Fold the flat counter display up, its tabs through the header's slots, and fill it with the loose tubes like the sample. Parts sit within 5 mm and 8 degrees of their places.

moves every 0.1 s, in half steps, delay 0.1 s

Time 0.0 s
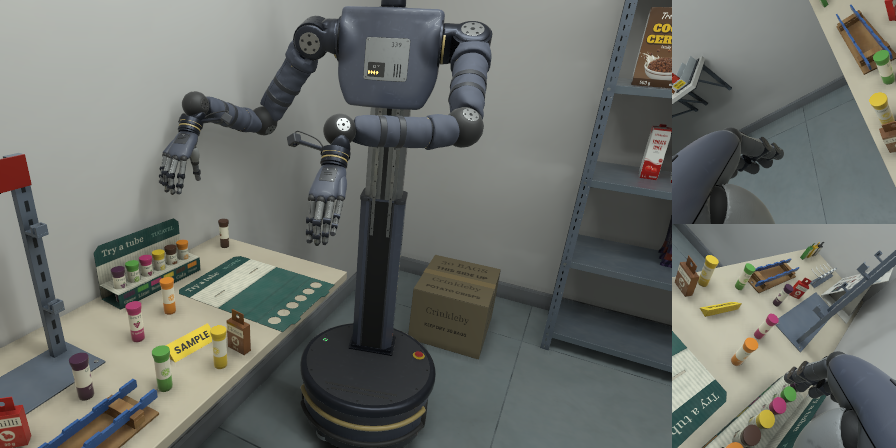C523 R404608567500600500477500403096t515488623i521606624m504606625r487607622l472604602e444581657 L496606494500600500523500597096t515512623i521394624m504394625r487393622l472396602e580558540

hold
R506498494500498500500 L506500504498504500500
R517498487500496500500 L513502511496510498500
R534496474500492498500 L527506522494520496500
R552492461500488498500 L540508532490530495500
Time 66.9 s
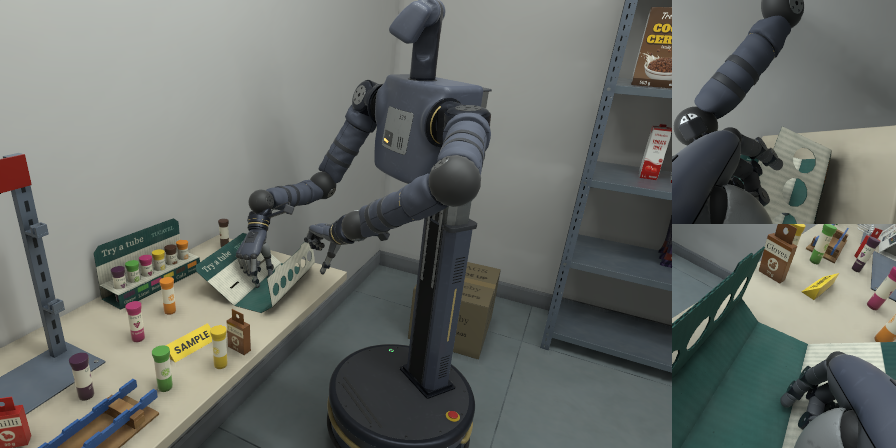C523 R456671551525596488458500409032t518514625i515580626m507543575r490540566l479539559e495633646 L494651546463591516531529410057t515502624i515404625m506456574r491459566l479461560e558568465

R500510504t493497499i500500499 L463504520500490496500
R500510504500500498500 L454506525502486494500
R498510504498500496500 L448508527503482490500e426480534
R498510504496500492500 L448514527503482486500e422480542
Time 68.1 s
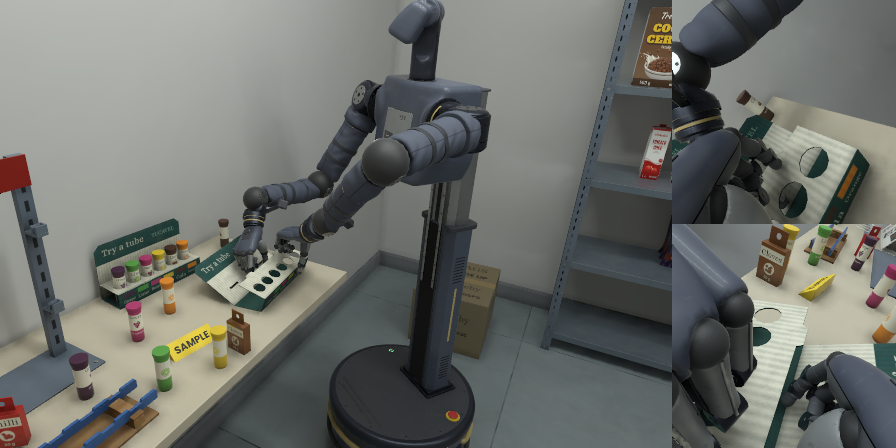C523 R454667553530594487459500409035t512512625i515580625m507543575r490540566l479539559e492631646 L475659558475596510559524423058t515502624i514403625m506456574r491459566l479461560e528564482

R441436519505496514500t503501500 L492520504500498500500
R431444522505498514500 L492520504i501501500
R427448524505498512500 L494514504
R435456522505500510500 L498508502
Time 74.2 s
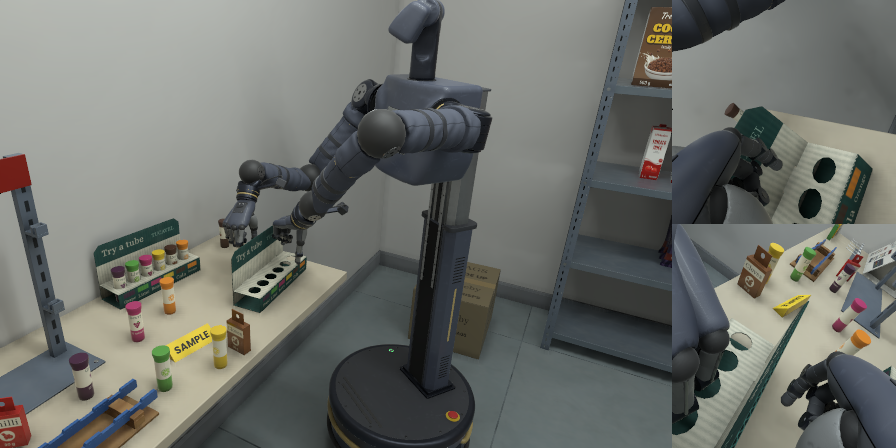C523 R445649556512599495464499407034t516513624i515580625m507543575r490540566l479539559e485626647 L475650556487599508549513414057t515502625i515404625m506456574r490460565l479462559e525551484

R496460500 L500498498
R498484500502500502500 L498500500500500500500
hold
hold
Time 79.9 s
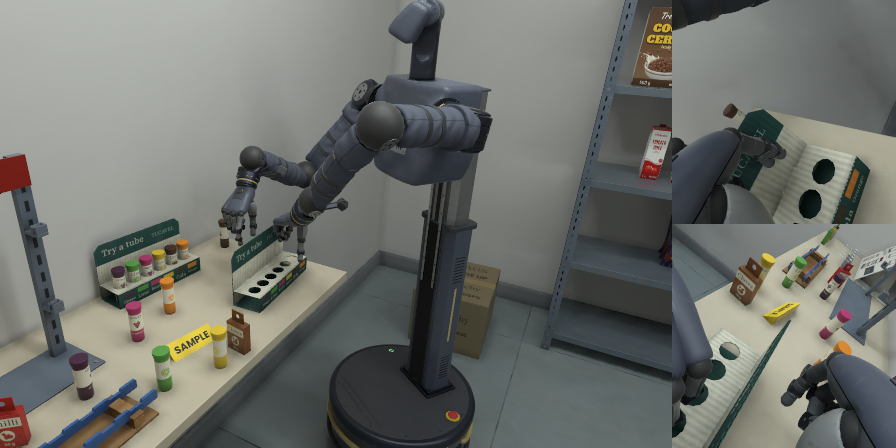C523 R445642557509600496464500407034t516513624i515580625m507543575r490540566l479539559e481624646 L475649556488599507547512413096t515510624i524399626m506397625r490460566l479461559e524548486

R521518561500504502500 L508476460502538498500t500488500i500510500m500512500
R526522580502504502500 L511470451502550498500t500495500i500504500m500506500
R529526592502504502500 L513466443500556496500t500495500i500504500m500505500
R531530596502506504500 L512464439500558496500t501496500i500501500m500502500
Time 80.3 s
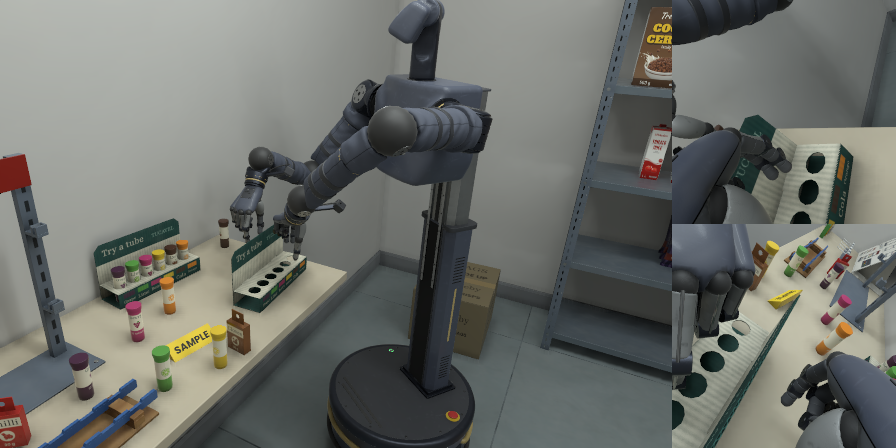C523 R448645569508600497462500408034t515513624i515580625m507543575r490540566l479539559e487626659 L477644548492599511522512403067t515495624i524414626m506412625r490460566l479461559e530549480

R530530598502506504500 L511462441500560496500t501486500i499506500m500506499r500500498l500499498
R528530598502504502500 L511462441498562496500t500496500i500502500m500502500r499500500l500499500e496510502
R529530596502504502500 L511462441498560496500t500488499i500507499m500507499r500500498l500500499e492508506
R531530596502504502500 L510468438498560496500t500505500i500498500m500499501r500500501l500501501
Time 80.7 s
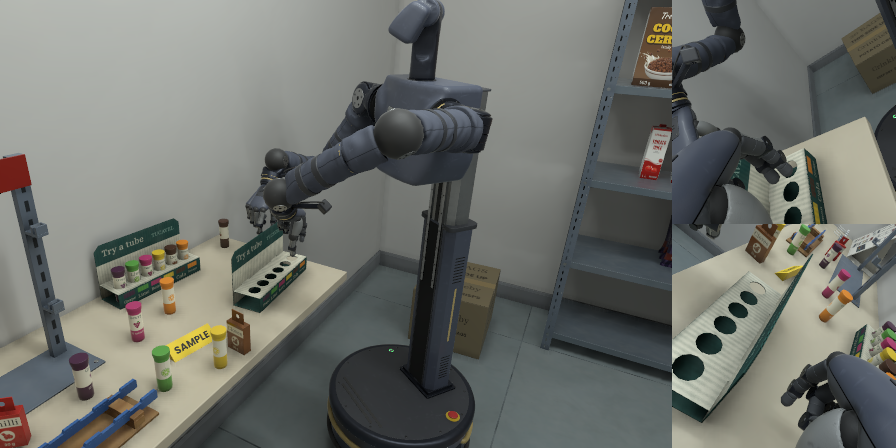C523 R455652591505600497458499409034t515513624i515580625m507543575r490540566l479539559e499625682 L480636535499599513478512403054t515486624i523418626m506417625r490460565l479460558e532550478

R531530596502504502500 L505472440498562496500t500506500i500497500m500498500
R531530596504506502500e567452582 L501478440498560496500l500500501
R531530596504506502500 L496486438496560498500
R529528592502504502500 L490494433496562498500
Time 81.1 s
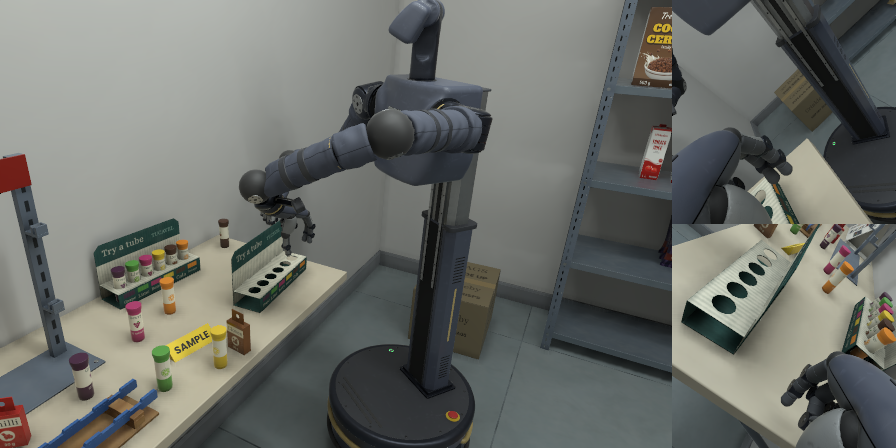C523 R462658612503600498454500411034t515513624i515580625m507543575r490540566l479539559e513615702 L482629521507599511438513423059t515490624i524416625m506416625r490460566l479461559e528550482

R525526584502504502500 L486498433496562498500
R520522565502504502500 L482500435496560498500
R516514543 L478502435496560498500
R509508525 L474502436494562500500
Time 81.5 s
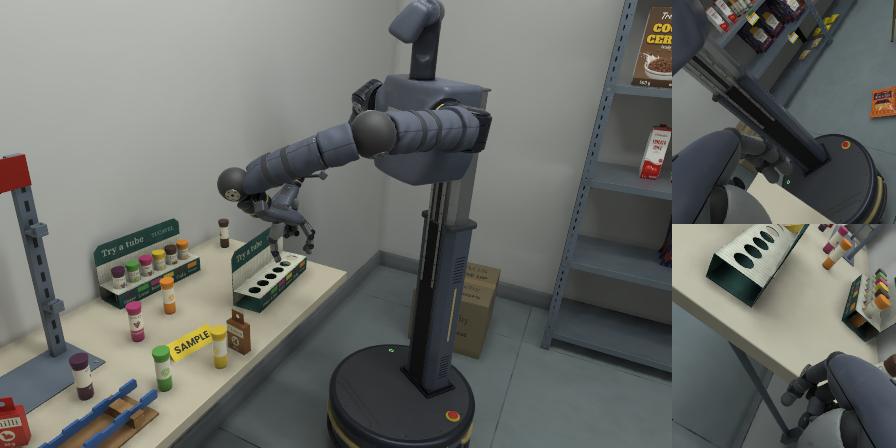C523 R467664630501600499451499413034t515513624i515580625m507543575r490540566l479539559e525602714 L479628506512599505410512458060t515491624i524416625m506415625r490460566l478461560e520553489

R501504510502500500500 L472502436494562500500
L467504440496562500500
L463506442496562502500
R502500498 L459510446496562502500
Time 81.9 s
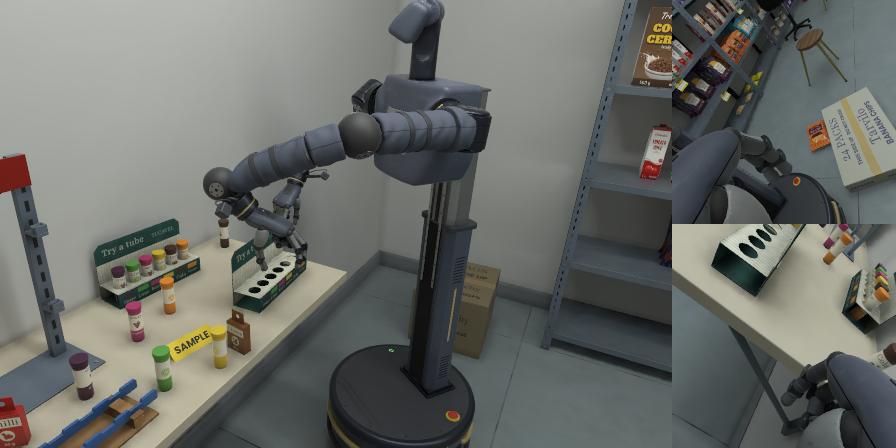C523 R468665633500600500451500413034t515513624i515580625m507543575r490540566l479539559e527600716 L474629491513599497401513502060t515491624i524416625m506415625r490460566l478461560e514555497

L455516449496562502500e489518519
L452520455496562504500e491520510
Re502502500 L448524457496562504500e498522506
L446526457496562504500e502524500
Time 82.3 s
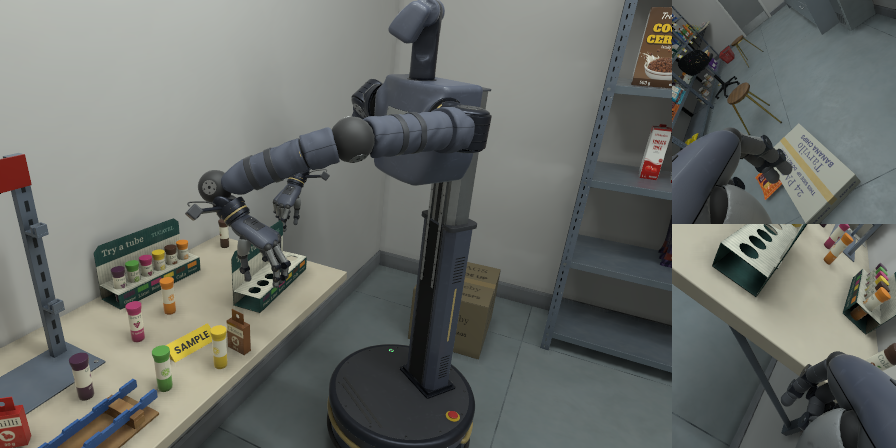C523 R468665633500600500451500413034t515513624i515580625m507543575r490540566l479539559e527600716 L464631479509599490412512545060t515491624i524416625m506415625r490460566l478461560e511559501

L448528459496562504500e506520492
L448528459496562504500e513520485
L448528459498562506500e515520477
L454528463500554506500e515522477
